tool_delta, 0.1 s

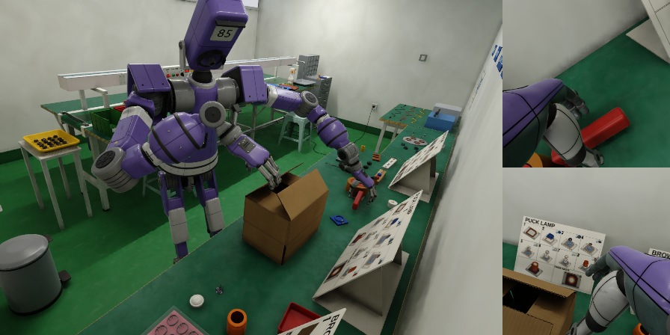R 66 393 719, 31 90 29, 76 -5 -65, 90, tips 15 -6 124, 21 99 126, 4 99 125, -13 99 122. L 551 679 1078, 0 100 0, -86 0 51, 62, tips 15 -8 124, 21 -85 125, 4 -86 125, -13 -86 121. Base. Camera 1522, 4 46 89, 100 -8 0

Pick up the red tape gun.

R500500500500500500499t500500501i500500500m500500500r500501500 L499500509500500500499t500500500i500500500m500500500 B500500500
